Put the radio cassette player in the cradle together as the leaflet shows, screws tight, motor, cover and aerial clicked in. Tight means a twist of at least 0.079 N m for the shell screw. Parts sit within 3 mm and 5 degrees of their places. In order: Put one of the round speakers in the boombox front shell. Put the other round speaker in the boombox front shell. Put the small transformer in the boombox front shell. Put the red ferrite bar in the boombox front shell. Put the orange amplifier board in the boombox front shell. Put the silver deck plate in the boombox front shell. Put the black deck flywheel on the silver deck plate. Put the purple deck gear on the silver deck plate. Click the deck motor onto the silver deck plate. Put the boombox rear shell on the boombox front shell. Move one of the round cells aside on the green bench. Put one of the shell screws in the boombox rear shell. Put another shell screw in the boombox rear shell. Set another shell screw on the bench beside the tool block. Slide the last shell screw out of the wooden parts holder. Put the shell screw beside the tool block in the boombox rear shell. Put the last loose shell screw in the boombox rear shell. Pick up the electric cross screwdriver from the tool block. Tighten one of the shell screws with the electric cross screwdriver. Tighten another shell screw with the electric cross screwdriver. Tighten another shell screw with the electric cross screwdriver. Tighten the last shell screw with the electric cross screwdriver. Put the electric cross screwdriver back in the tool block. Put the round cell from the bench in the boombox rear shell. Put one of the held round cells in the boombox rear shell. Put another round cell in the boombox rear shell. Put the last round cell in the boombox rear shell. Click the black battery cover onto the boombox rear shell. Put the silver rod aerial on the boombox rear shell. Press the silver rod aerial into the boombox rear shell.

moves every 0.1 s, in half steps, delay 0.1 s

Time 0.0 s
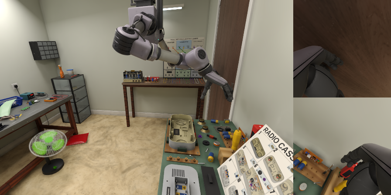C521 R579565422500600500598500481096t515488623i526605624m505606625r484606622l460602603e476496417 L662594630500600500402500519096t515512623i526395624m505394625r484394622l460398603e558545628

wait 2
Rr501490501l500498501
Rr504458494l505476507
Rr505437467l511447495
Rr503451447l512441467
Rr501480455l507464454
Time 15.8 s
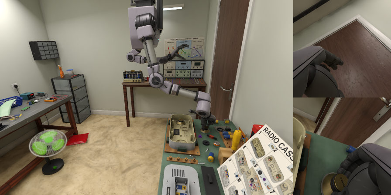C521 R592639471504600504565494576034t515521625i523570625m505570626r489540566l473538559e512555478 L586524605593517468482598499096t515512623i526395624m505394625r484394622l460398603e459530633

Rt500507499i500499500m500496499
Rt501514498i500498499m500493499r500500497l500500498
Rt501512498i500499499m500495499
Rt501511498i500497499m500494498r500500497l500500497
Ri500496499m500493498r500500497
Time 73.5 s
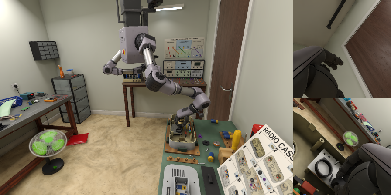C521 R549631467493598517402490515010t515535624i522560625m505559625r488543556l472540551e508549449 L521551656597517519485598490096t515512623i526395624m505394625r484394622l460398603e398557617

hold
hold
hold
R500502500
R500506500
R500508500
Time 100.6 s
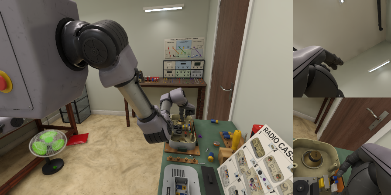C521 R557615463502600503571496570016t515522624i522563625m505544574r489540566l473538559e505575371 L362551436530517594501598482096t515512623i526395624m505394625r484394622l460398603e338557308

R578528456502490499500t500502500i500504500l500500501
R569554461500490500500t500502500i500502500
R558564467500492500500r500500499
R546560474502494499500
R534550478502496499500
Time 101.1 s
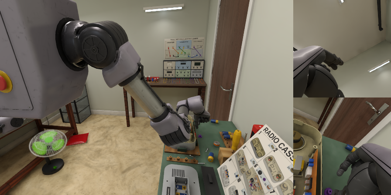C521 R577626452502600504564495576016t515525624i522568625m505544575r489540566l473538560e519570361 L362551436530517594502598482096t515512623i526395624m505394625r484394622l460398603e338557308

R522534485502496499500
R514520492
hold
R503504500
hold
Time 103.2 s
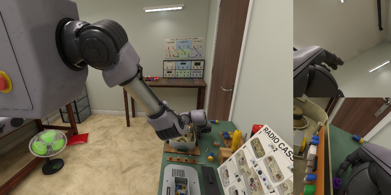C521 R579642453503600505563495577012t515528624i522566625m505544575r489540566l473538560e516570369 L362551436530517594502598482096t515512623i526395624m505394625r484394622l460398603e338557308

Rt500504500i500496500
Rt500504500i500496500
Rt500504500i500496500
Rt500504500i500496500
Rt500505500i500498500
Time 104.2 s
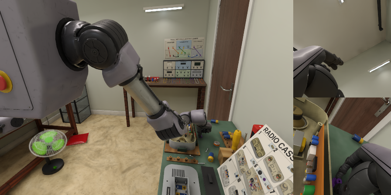C521 R579642453503600505563495577000t515536625i521559625m505544573r489540565l473538559e516570369 L362551436530517594502598482096t515512623i526395624m505394625r484394622l460398603e338557308

Rm500500497r500500497l500500498
Rm500500497r500500497l500500498
Rt502507498i499492497m500500497l500500498
Rt502504499i500494498m500500497r500500497l500500498
Rm500500497r500501498l500501498
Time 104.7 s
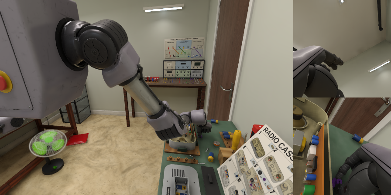C521 R579642453503600505563495577000t514537624i521559625m505544569r489540561l473538555e516570369 L362551436530517594502598482096t515512623i526395624m505394625r484394622l460398603e338557308

R500498500
R500488500r500501500
R498472501
R491444505498494501500
R482422506498488501500
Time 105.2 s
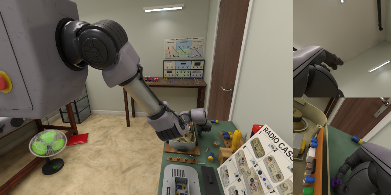C521 R578639453503600505563494577000t515536624i521559625m505544566r488541559l473539553e516570368 L362551436530517594502598482096t515512623i526395624m505394625r484394622l460398603e338557308

R476408509498486501500t501506498m500500501
R470404511497484502500t501507498i499493498
R460414517497478502500t501508498i499492498m500501499r500501499l500501499
R449432520497472502500t501509497i499491497m500501498r500501498
R439460520497468502500t502510497i499489496m500500497r500501498l500501498
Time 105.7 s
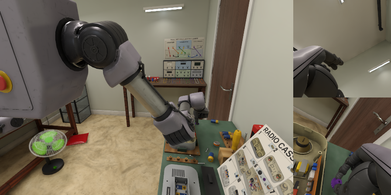C521 R570614456501600503549497587000t515536624i521558626m505544566r488542558l472539553e523568359 L362551436530516594502598482096t515512623i526395624m505394625r484394622l460398603e338557308

R437486520498466504500t502511496m500500498
R434498519500464503500i499489496r500500499
R436502515501464502500
R434508514501464502500t503511497
R437518511501464502500
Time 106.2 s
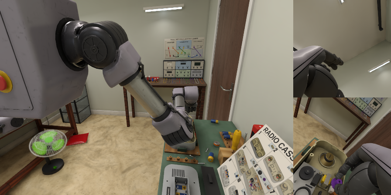C521 R553611461499600502520498598000t514537624i521558626m505545563r488542556l472540551e519570361 L362551436530517594502598482096t515512623i526395624m505394625r484394622l460398603e338557308

R442538510503466500500
R445558508504468499500
R455560505504474499500
R471550502503482500500
R487536503
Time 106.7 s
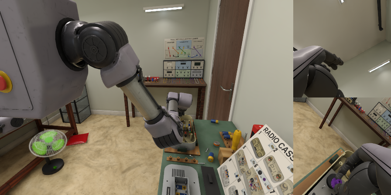C521 R539623463499600505492495600000t515537624i521558626m505545563r488542556l472540551e512574363 L362551436530517594502598482096t515512623i526395624m505394625r484394622l460398603e338557308

R496524501
hold
R502504499
hold
hold
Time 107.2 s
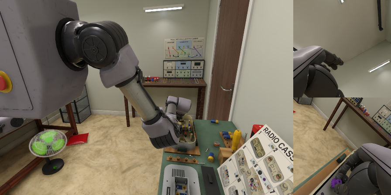C521 R538628463499600505490495599000t515537624i521558626m505545563r488542556l472540551e511575363 L362551436530517594502598482096t515512623i526395624m505394625r484394622l460398603e338557308

hold
R500504500501500502500
R500510500
R502512499503500500500
R500510500
hold
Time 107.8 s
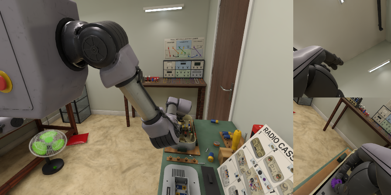C521 R538630464498600506490494599000t515537624i521558626m505545563r488542556l472540551e511575363 L362551436530517594502598482096t515512623i526395624m505394625r484394622l460398603e338557308

hold
hold
R500508500
R500516500
R500518500
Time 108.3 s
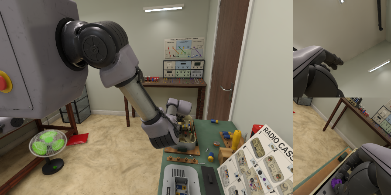C521 R538632464498600506490493599000t515537624i521558626m505545563r488542556l472540551e510575364 L362551436530517594501598482096t515512623i526395624m505394625r484394622l460398603e338557308

R500516500
Ri499488495m500500499r500501499
R500504500
hold
hold
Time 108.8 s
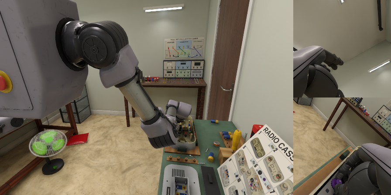C521 R538634464498600507490493599000t514536624i521558625m505545562r488543555l472540551e509575364 L362551436530517594502598482096t515512623i526395624m505394625r484394622l460398603e338557308

Rt502508498i499491497
Rt501503499i500497499
Rt500499500i500501500
hold
Rt500499500
Rt500499500i500501500
Rt500496500i500503500
Rt500493500i500505500m500499503r500499503l500499502
Rt501493500m500499506r500499505l500499504
Rt501494500i500501500m500500507r500499505l500499504
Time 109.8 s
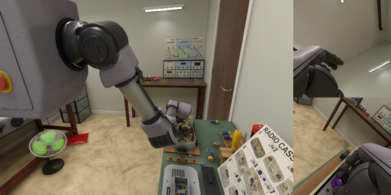C521 R538634464498600506490493599008t515531624i522564626m505544564r488543557l472539552e509575364 L362551436530517594502598482096t515512623i526395624m505394625r484394622l460398603e338557308

Rt500498500m500500506r500499505l500499505
Rm500500505r500499505l500499504
Rm500500504r500498504l500499503
Rr500499503
Rl500500501
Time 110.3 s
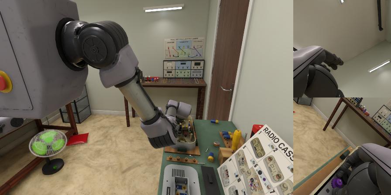C521 R538634464498600506490493599011t515528624i522564626m505544574r489540566l473538559e509575364 L362551436530517594502598482096t515512623i526395624m505394625r484394622l460398603e338557308

R500498500
R500486500
R500474500t499501501
R501458502t500501500
R500452500
R502460499
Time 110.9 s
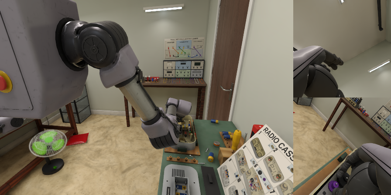C521 R538627464498600507490493599010t515529624i522564626m505544574r489540566l473538559e511574362 L362551436530517594502598482096t515512623i526395624m505394625r484394622l460398603e338557308

R502476499
R500488500
hold
hold
hold
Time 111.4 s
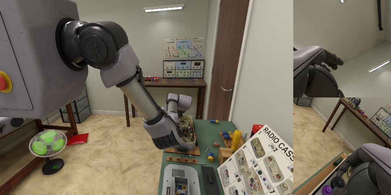C521 R538623463498600506490493599010t515529624i522564626m505544574r489540566l473538559e513574362 L362551436530517594502598482096t515512623i526395624m505394625r484394622l460398603e338557308

Rt500499501i500502501m500500501
Rt500490502i501512503m500501512
Rt500476502i502525502m500509532
Rt500466499i503534498m500538546
Rt500470496i503528496m500559535
Rm500544516
Rt500492498m500526501
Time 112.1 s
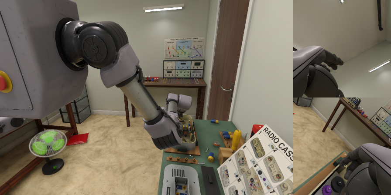C521 R538623464498600506490493599079t515496625i525600626m505580624r489540566l473538559e513574362 L362551436530517594502598482096t515512623i526395624m505394625r484394622l460398603e338557308

Rm500510500
Rm500506500
hold
hold
R506496495500504500500t500508502i500497501m500497500
R515492490500510500500t500512502i499493501m500493500
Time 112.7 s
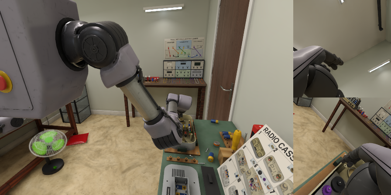C521 R538623464498600506490493599096t515488623i526605624m505606626r489540566l473538559e513574362 L362551436530517594502598482096t515512623i526395624m505394625r484394622l460398603e338557308

R529484482500520500500t500514501i499491501m500490500
R540478476498528501500t500511500i499490500m500489500
R552476466497532500500t500509500i499491500m500490500
R561476462499536498500t500509500i499490500m500490500
R560482463500538500500t500506500i499490500m500490500
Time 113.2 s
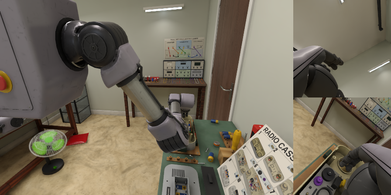C521 R548618457499600505512495599069t515507625i524590626m505591625r489540566l473538559e519571353 L362551436530517594501598482096t515512623i526395624m505394625r484394622l460398603e338557308

R552490466500536500500t500504500i499490500m500489500
R549496469500536500500t500503500i500497500m500495500
R549498469499536498500i500497500m500496500
R555498466499538498500t500503500
R558500464500538500500t500501499i500497499
